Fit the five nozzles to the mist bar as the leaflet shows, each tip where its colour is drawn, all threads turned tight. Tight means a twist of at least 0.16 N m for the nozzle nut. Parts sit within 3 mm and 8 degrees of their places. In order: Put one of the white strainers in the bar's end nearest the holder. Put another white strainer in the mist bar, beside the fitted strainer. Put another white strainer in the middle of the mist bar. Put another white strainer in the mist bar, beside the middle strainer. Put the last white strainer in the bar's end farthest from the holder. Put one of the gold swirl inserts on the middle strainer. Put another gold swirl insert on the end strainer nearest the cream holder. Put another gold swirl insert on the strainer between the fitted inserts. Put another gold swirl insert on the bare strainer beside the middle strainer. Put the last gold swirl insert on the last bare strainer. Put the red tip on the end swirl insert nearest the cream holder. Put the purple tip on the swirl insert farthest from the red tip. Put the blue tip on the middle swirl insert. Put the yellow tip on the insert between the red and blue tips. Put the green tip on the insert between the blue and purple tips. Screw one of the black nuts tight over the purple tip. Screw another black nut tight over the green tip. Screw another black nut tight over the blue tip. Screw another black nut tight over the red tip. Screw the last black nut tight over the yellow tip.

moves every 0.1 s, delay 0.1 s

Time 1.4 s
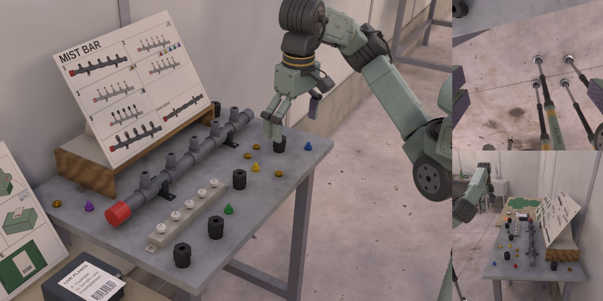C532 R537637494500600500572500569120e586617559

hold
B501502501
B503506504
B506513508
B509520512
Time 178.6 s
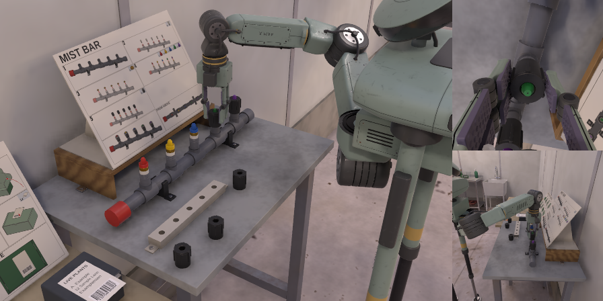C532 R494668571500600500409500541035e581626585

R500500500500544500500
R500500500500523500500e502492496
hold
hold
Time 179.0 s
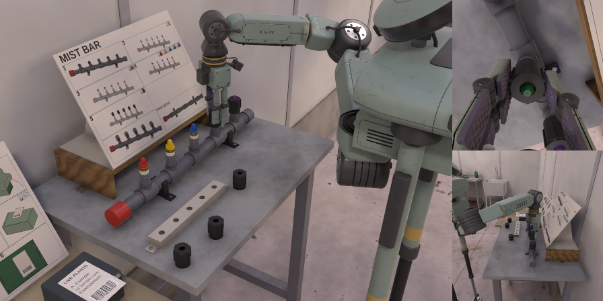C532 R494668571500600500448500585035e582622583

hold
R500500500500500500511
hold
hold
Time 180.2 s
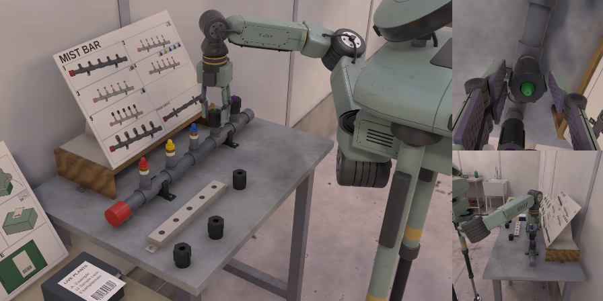C532 R494668571500600500403500525046e579631587

R500501500500448500500e499503501
R500500500500447500500e499500500
R500500500500447500500e499500500
R500500500500448500500e500499500
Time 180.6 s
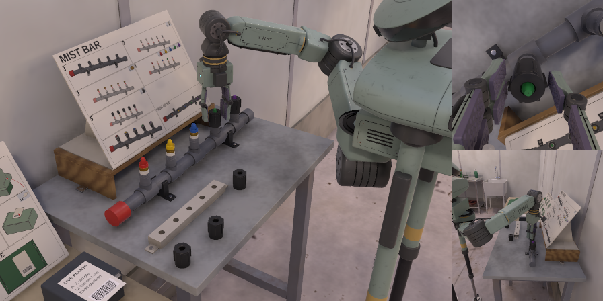C532 R494669571500600500413500451046e578634588

R500500500501446500500e500500500
R500500500501447500500e500500500
R500500500500448500500e501498499
R500500500500448500500
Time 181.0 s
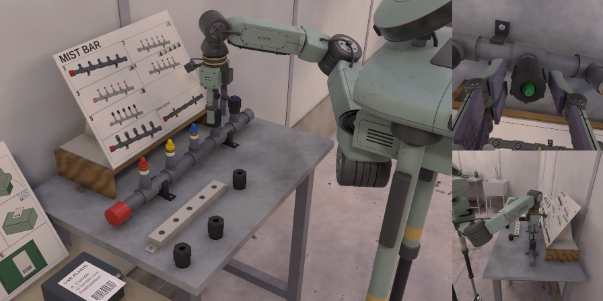C532 R494669571500600501471501404046e578634588

R501500500500447500500e500500500
R500500499500447500500e500500500
R500499500500448500500e501495498
R500500500500448500500
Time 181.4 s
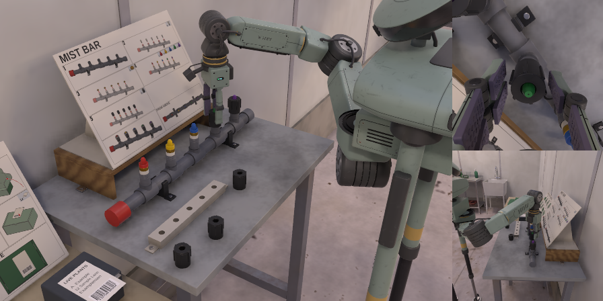C532 R494668571500600500544500410046e578634588

R500500500500447500500e500499500
R500501500500447500500e499500500
R500500500501447500500e501495498
R500500500500459500500e501495498
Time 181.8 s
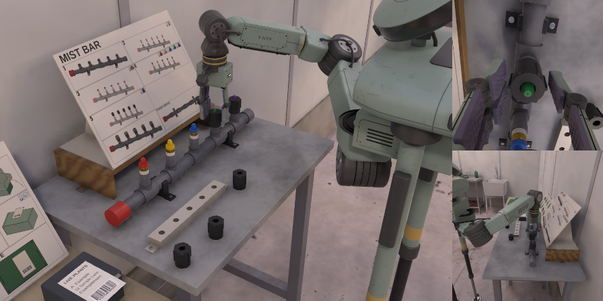C532 R494668571500600500594500466046e578634588

R500499500500478500500
hold
hold
R500501500500500500484
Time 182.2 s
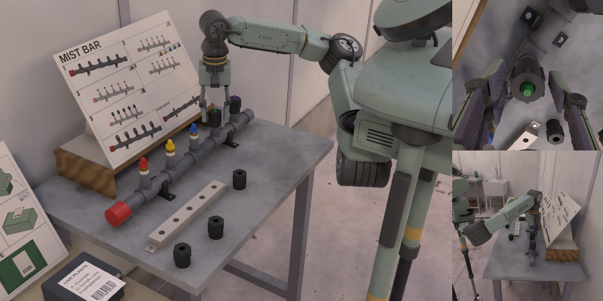C532 R494668571500600500600500503046e579633588

hold
hold
hold
hold
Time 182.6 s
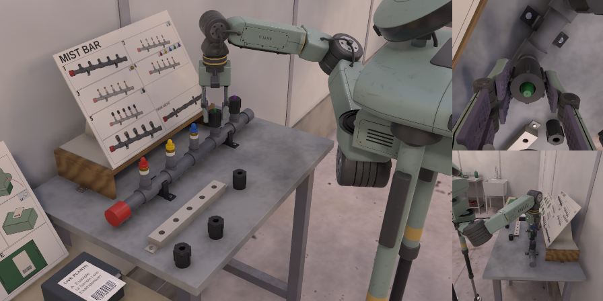C532 R494669571500600500600500503035e579633588

hold
R500500500500504500493
R500500500500523499504
R500500500500544499500
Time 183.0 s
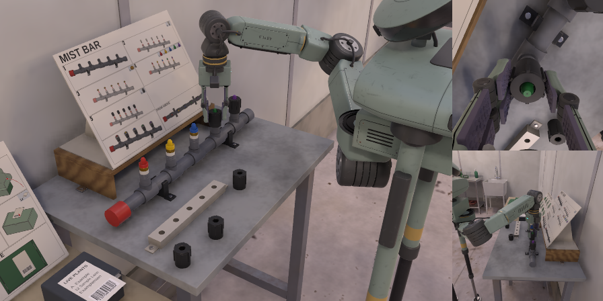C532 R494669571500600500600500497035e579633588

R500500500500554500500
R500500500500557500500
R500500500500556500500e502490495
R500500500500556500500e499502501
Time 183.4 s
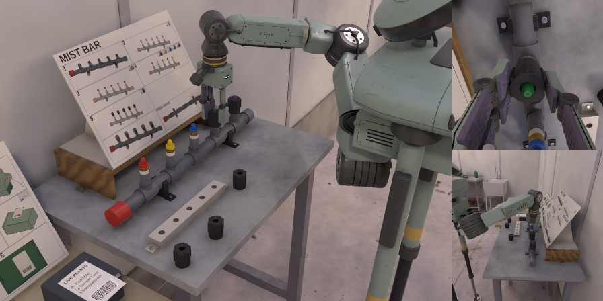C532 R494669571500600500570500428035e581626584

R500500500500557500500e499501501
R500500500500556500500e499502501
R500500500500558500500e500497498
R500500500500558500500e499500500
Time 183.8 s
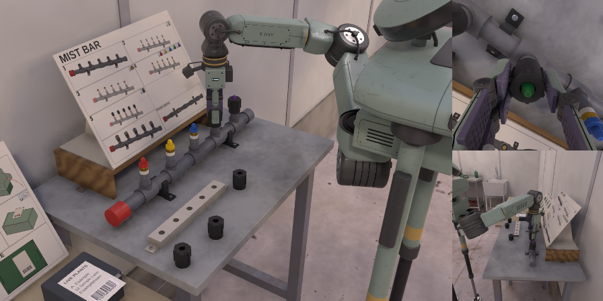C532 R494669571500600500496500400035e581626585

R500500500500558500500e500499500
R500500500500557500500e499501501
R500500500500557500500e499502501
R500500500500557500500e499501500
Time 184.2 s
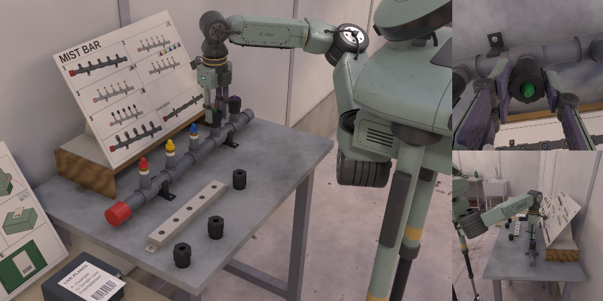C532 R494669571500600500424500435035e581625585

R500500500500557500500e499503501
R500500500500557500500e501498499
R500500500500556500500e500499500
R500500500500555500500e502495498
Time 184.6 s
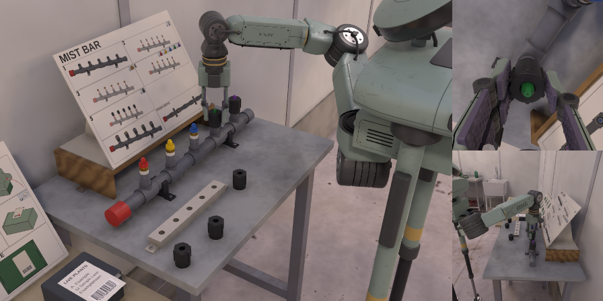C532 R494669571500600500401500512035e581626585

R500500500500545500500e501496498
R500500500500533500500e500503501
R500500500500518500500
R500500501500507500500
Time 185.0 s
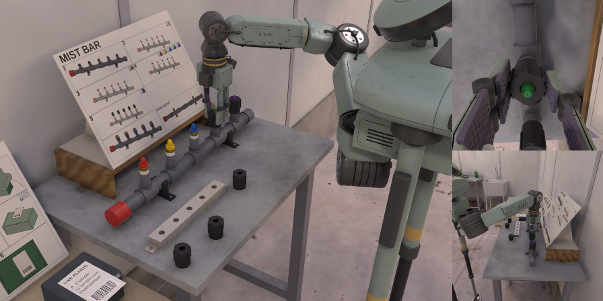C532 R494669571500600500422500563036e581625584

hold
hold
R500500500500501500520
hold
hold
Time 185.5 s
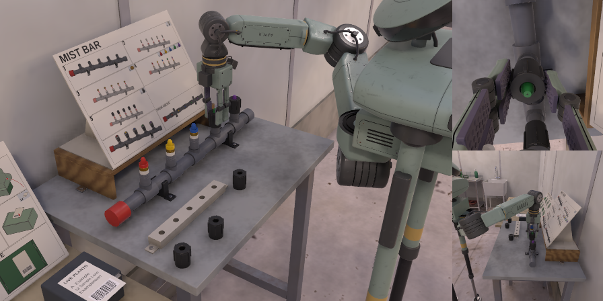C532 R494669571500600500424500565036e581626585

hold
hold
hold
R500492500500499500500
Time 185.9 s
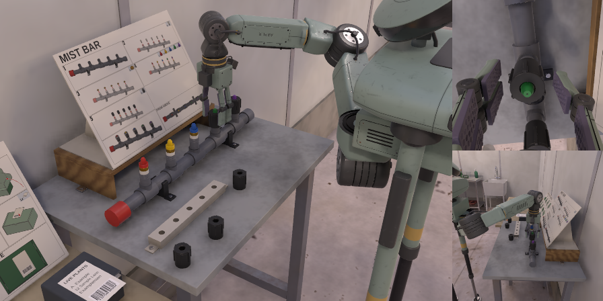C532 R494669571500600500424500565056e581626585

R500480500500497500500e497496498
R501471498500484500500
R501470496500464500500
R503474492500450500500
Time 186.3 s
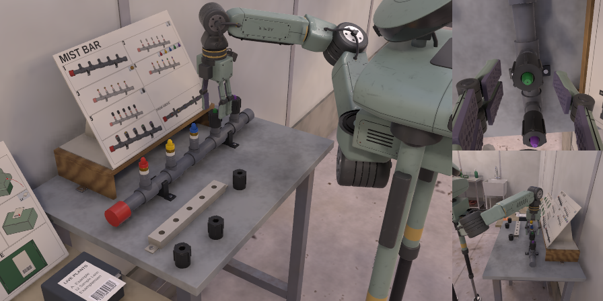C532 R494662571500600500419500558056e580625584

R505481485500445500500
R507489479500443500500e495507503
R509500476500444499500e497508504
R509508476500445499500e501505503
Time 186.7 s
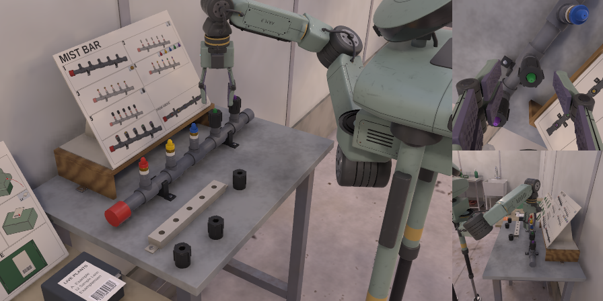C532 R496654565499600500401499485056e577627585

R508513477500444500500e504504502
R508515478500444500500e504505502
R508516478500444499500e505504502
R508516478499444499500e500507503
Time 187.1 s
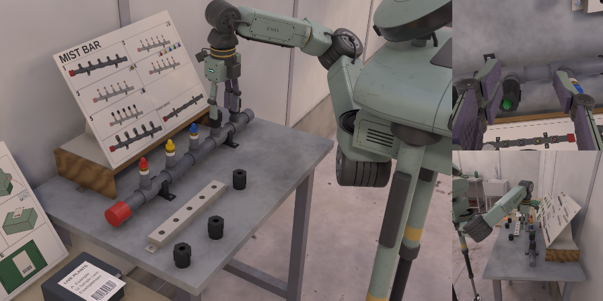C532 R500658555500600501442501418056e578630586

R509517477499443499500e500507503
R508517477499446500500e499508503
R508517478500452500500e500505502
R510520473500464500500e497507502
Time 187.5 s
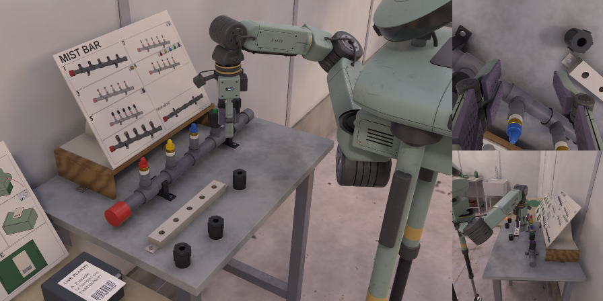C532 R503665546500600500517500402056e578632587

R513525465499483500500e495505501
R514527463e494504501
R512524468
R508517477
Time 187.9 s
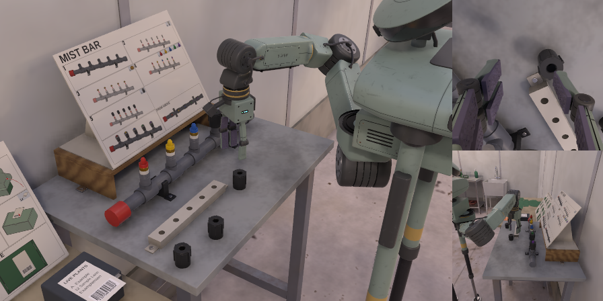C532 R508675533500600501549501413056e576634588

R504508489
hold
hold
hold
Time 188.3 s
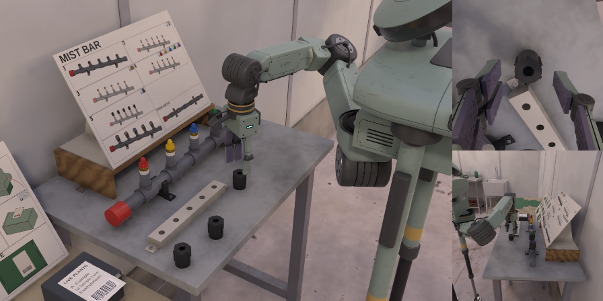C532 R510679527500600500548500412056e575634588

R500507500
R500515500
R500519500
R500518499500501500500
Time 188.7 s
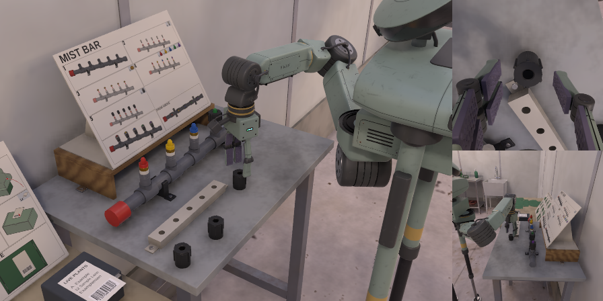C532 R510682527500600500548500412056e575635588

R500515499
R500512500
R500506500
hold
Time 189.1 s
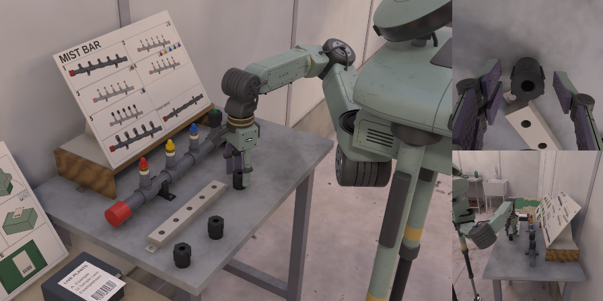C532 R510689527500600500547500412056e575638589

R500500500
hold
R500500500500500500471
hold
hold
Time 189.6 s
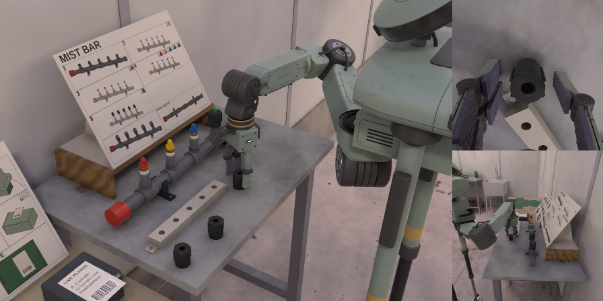C532 R510689527500600500547500412056e575638589

hold
hold
hold
hold
